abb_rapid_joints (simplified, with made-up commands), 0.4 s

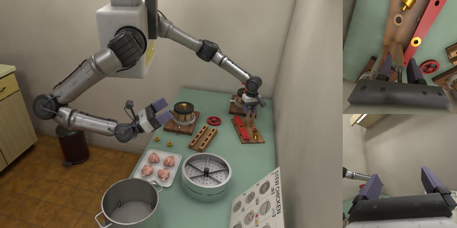R joints -59 10 25 139 -8 44 35, 199 -324 1256, 82 28 49, 28 -96 9, 94. L joints 60 19 -86 45 73 -66 -43, 627 212 946, 0 0 -100, -95 -32 0, 37. Torso joints 666. Base. Camera 308 -1129 1757, -9 84 -54, 99 11 0
T_ROB_R: MoveAbsJ [-58.9,10.1,25.2,139.2,-8.3,43.7,35.2], v10, fine, tool0;
T_ROB_R: g_MoveTo 94.0;
T_ROB_L: MoveAbsJ [59.5,18.8,-85.7,44.7,73.0,-65.7,-43.1], v10, fine, tool0;
T_ROB_L: g_MoveTo 37.0;
Set_torso [665.8];
Set_base [0.0,0.0,0.0];

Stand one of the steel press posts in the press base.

T_ROB_L: g_MoveTo 0.0;
